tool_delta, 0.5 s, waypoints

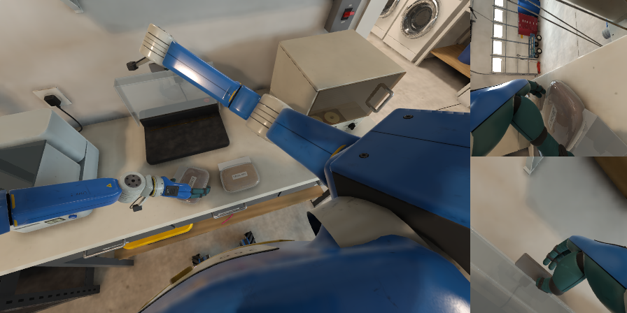R -244 380 621, -11 91 39, -25 -40 88, 29, tips 15 25 124, 21 68 125, 4 69 125. L -168 658 272, 18 78 59, -96 0 30, 96, tips 15 22 117, 21 -116 118, 4 -117 119. Camera 688, 0 85 52, 100 0 0

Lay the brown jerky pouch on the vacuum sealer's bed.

R500500500500500500499t500500499i500500500m500500500 L508500511500500500500t500500500m500500500
